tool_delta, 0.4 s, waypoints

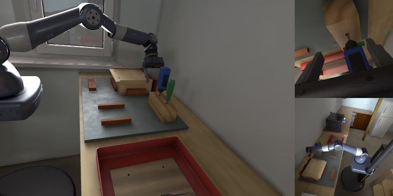R 86 299 831, 25 78 -57, 94 -5 35, 80. Base. Camera 454, 6 44 89, 99 -14 0

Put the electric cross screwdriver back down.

R471390420505557498500 B500500500
